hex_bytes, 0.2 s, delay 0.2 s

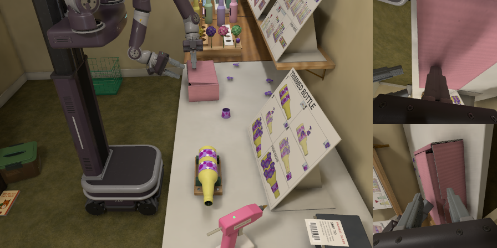R -68 661 1375, 88 48 0, -48 88 -1, 46. L 1 663 1427, 1 85 -53, 100 0 2, 0. Base. Camera 777, -3 57 82, 100 5 0

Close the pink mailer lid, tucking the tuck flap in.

8037FC7FD80080080081C8267FB842800800800FFF800800800
